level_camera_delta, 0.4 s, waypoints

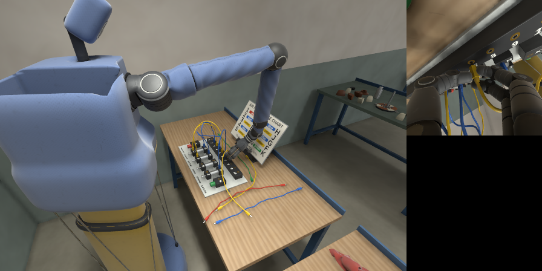R 144 923 1078, -72 69 -10, -18 -32 -93, 1, tips 0 -15 159, 15 13 161, -15 5 158. Base. Camera 1847, -1 57 82, 100 2 0

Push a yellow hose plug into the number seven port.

R499508500500500500499t500511493i500488494m500496497 B500500500
